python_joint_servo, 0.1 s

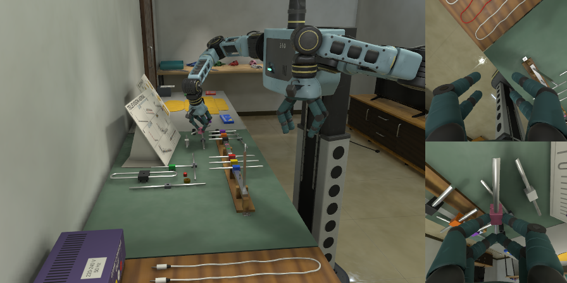R joints 83 78 -115 120 -106 87 -82, 286 -376 108, -31 -25 -92, 62 -78 1, 14, tips 19 -15 130, 19 15 131, -19 6 128, -19 -5 127. L joints 109 107 -94 132 -84 105 -31, 295 408 313, -2 1 -100, 56 -83 -2, 50, tips 19 33 131, 19 -33 131, -19 -33 131, -19 33 131. Torso joints 747. Base. Camera 817 1126 579, -34 -88 -33, -93 36 -1
right.servo_j([1.450, 1.364, -2.006, 2.103, -1.843, 1.519, -1.431])
right.gripper.move(0.014)
right.move_thumb(0.019, -0.015, 0.130)
right.move_index(0.019, 0.015, 0.131)
right.move_middle(-0.019, 0.006, 0.128)
right.move_ring(-0.019, -0.005, 0.127)
left.servo_j([1.900, 1.872, -1.634, 2.298, -1.474, 1.841, -0.534])
left.gripper.move(0.050)
left.move_thumb(0.019, 0.033, 0.131)
left.move_index(0.019, -0.033, 0.131)
left.move_middle(-0.019, -0.033, 0.131)
left.move_ring(-0.019, 0.033, 0.131)
torso.move(0.747)
base.move(0.000, 0.000, 0.000)

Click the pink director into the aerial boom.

right.servo_j([1.429, 1.292, -1.941, 2.165, -1.655, 1.517, -0.965])
right.gripper.move(0.000)
right.move_thumb(0.019, 0.001, 0.124)
right.move_index(0.019, -0.008, 0.119)
right.move_middle(-0.019, -0.007, 0.120)
right.move_ring(-0.019, 0.008, 0.119)
left.servo_j([1.900, 1.874, -1.633, 2.299, -1.473, 1.841, -0.534])
left.move_thumb(0.019, 0.034, 0.131)
left.move_middle(-0.019, -0.032, 0.131)
left.move_ring(-0.019, 0.032, 0.131)
